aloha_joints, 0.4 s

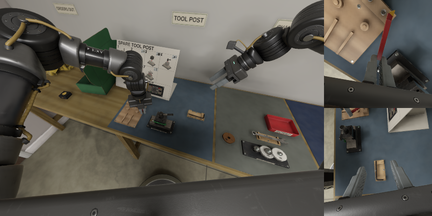R joints 111 60 -94 113 -64 25 81, 506 -269 244, 17 55 -82, 96 -29 0, 50. L joints 107 7 -118 100 -62 12 8, 499 74 68, 0 0 -100, 10 -100 0, 6. Torso joints 732. Base. Head -4 51. Camera 125 -6 559, 62 -5 -78, -8 -100 0
[1.869, 0.126, -2.056, 1.751, -1.084, 0.218, 0.133, 0.06, 1.937, 1.054, -1.633, 1.976, -1.114, 0.430, 1.413, 0.46, 0.732, 0.000, 0.000, 0.000, -0.076, 0.897]

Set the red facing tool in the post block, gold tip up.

[1.939, 0.035, -2.144, 1.712, -0.967, 0.287, -0.636, 0.00, 1.939, 1.054, -1.632, 1.974, -1.116, 0.433, 1.413, 0.46, 0.730, 0.000, 0.000, 0.000, -0.077, 0.897]
